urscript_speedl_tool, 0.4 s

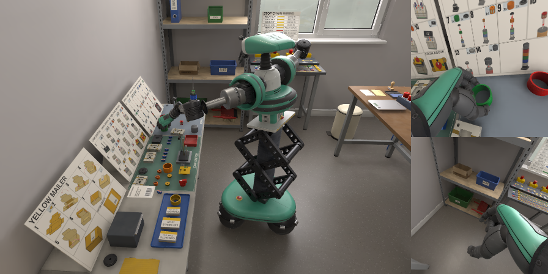R 262 621 2039, -39 92 0, 1 0 100, 43, tips 15 7 124, 15 86 125, 6 44 74, -10 40 66, -21 39 60. L -294 914 1526, -12 92 37, 95 0 32, 28, tips 15 -17 124, 15 -76 125, 6 -44 71, -10 -40 63, -21 -39 57. Base. Camera 942, -1 55 84, 100 1 0

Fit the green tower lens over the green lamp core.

speedl(in_tool([0.000, 0.000, 0.000, 0.00, 0.00, 0.00]), a=5) # right
rq_move(143) # right
set_thumb([0.000, 0.000, 0.000]) # right
set_index([0.000, 0.000, 0.000]) # right
set_middle([0.000, 0.000, 0.000]) # right
set_ring([0.000, 0.000, 0.000]) # right
set_little([0.000, 0.000, 0.000]) # right
speedl(in_tool([0.116, 0.068, -0.118, 0.00, 0.00, 0.00]), a=5) # left
rq_move(220) # left
set_thumb([0.000, 0.000, 0.000]) # left
set_index([0.000, 0.000, 0.000]) # left
set_middle([0.000, 0.000, -0.007]) # left
set_ring([0.000, -0.002, -0.006]) # left
set_little([-0.001, -0.001, -0.004]) # left
set_base([0.000, 0.000, 0.000])
